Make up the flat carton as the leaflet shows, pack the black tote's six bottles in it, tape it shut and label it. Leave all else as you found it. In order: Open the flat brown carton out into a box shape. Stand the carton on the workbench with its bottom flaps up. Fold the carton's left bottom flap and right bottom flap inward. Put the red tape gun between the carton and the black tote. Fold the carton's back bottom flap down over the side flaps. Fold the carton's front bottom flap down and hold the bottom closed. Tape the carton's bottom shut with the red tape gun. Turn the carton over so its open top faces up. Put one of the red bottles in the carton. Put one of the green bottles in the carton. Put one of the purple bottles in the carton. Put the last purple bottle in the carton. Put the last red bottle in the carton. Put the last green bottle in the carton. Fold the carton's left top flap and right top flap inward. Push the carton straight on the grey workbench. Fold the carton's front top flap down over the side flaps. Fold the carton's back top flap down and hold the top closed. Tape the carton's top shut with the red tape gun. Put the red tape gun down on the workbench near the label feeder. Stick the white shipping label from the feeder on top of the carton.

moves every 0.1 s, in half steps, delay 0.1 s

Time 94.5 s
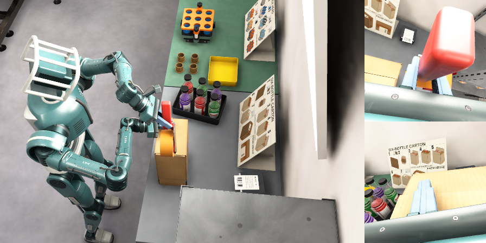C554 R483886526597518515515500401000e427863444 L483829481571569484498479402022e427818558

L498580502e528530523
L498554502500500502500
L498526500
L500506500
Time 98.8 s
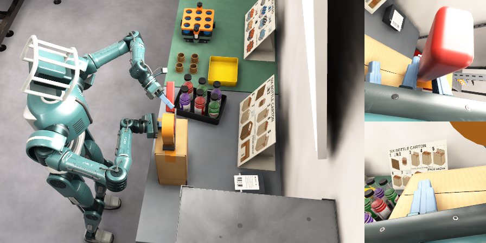C554 R483886527598515515515500401000e427865445 L483852527568545442498422438022e430852630

L506516563503500503500
L505514559503498503500
R503524497500500510500 L506514544
R501512494499496512500e496488489 L506512526506500501500
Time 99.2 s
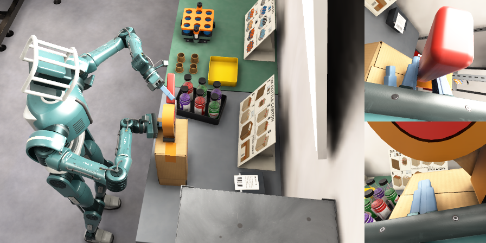C554 R483886527598515515515500401000e427865444 L483853540568543441498420441022e422855640

R485504493497494512500e495478485
R456498494498496510500 L506510501
R443500498 L504508501
R451512499
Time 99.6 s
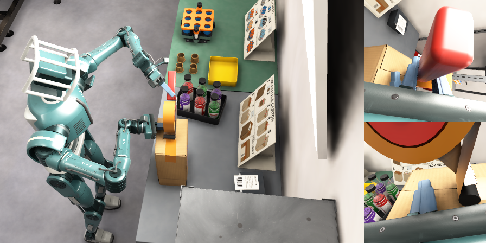C554 R475886526596521518518500402000e426862442 L484854542568542440498419441022e421856641

R471520500 L503508505
R488526499 L502510511
R498528500 L504510528
L506512548
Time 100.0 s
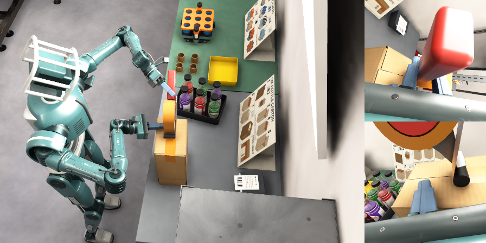C554 R471886526597518518518500402000e426864442 L484853544568542440498419441022e419856643

L506512563506500501500e458496534
L507512571
L507512571
R505528489496502509500 L508508576
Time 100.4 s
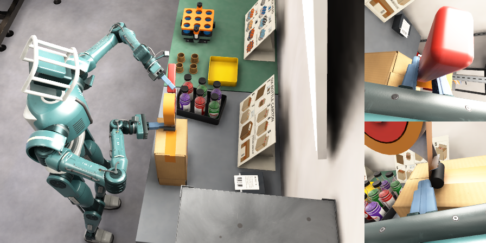C554 R471886527597517519519501402000e426864443 L484854557568541440498418443022e408857651

L505512569505500503500
L508514565
L507518559502500500500
L507526553500500502500
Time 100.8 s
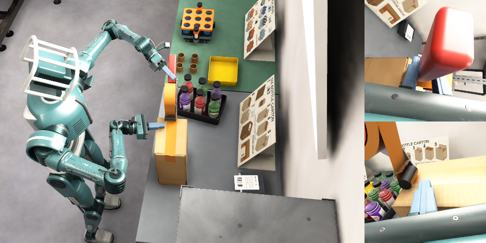C554 R471886526597517519519500402000e426864442 L484855571568541439498418443022e397858657

L506532536500500502500
L506522510494500499500
R502528498 L505518489494500501500
L504508474
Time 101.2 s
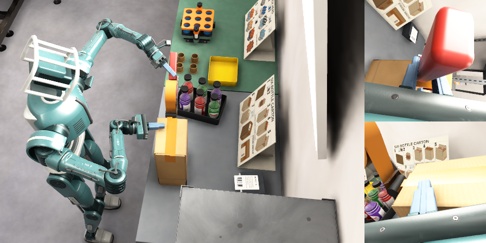C554 R471886526597517518519500402000e426864442 L485861577568541439499417444022e394859658

L501500476496500501500
hold
L502498484
hold
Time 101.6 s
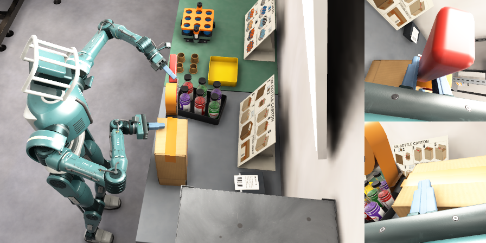C554 R471886526597517518518500402000e426864442 L485861575568542440499419442022e395859658

hold
L501518486
L501536486
L502546484491500502500
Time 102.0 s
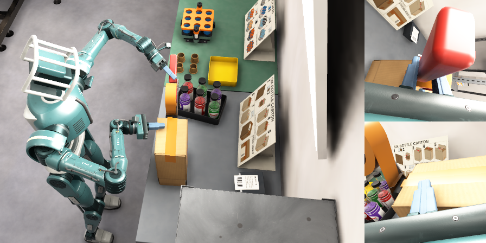C554 R471886526597517518518500402000e426864442 L485864575568542440499419442022e395859658

L500540480494500501500
L501518467504502501500
L502492455514502501500
L501476449518500500500e557486474
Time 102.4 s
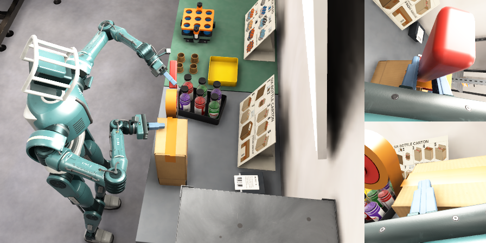C554 R471886526597517518518500402000e426864442 L485870572568547443498424435022e400860656

L501470451518500500500e559480466
L500470453518500500500e557478464
L502470455518500500500
L501476459515500499500
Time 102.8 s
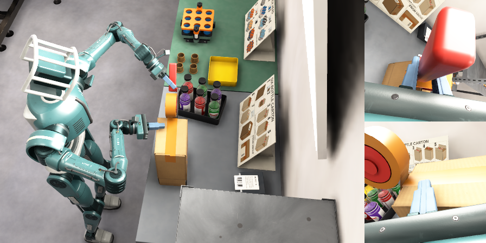C554 R471886526597517518518500402000e426864442 L484863563568559457498443418022e412855648

L503480470510500500500
L504482499502500500500
L505476526
L505458542494500501500
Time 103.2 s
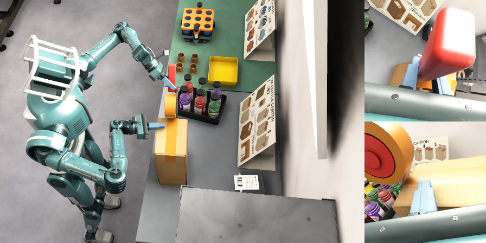C554 R471886526597517519519500402000e426864442 L484859561568562461498448415022e415852646

L503438542494500501500
L504420538494498499500
L505412534494498499500
L506424528494500501500
